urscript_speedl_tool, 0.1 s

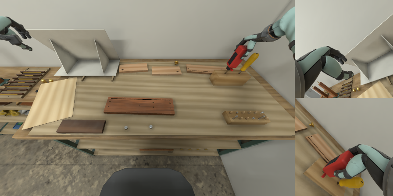R 476 276 502, -1 100 0, 0 0 100, 37, tips 13 13 104, 17 63 105, 3 62 106. L -431 164 385, -17 85 50, 27 52 -81, 34, tips 13 -16 105, 18 -62 105, 4 -63 105. Base. Head 0 42. Camera 480, 0 79 62, 100 0 0

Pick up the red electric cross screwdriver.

speedl(in_tool([-0.004, -0.001, 0.016, 0.00, 0.00, 0.00]), a=5) # right
rq_move(185) # right
set_thumb([-0.010, -0.100, 0.020]) # right
set_index([0.006, 0.049, 0.009]) # right
set_middle([0.003, 0.049, 0.014]) # right
speedl(in_tool([0.000, 0.000, 0.000, 0.00, 0.00, 0.00]), a=5) # left
rq_move(147) # left
set_thumb([0.000, 0.000, 0.000]) # left
set_index([0.000, 0.000, 0.000]) # left
set_middle([0.000, 0.000, 0.000]) # left
set_base([0.000, 0.000, 0.00])
set_head([0.00, 0.00])
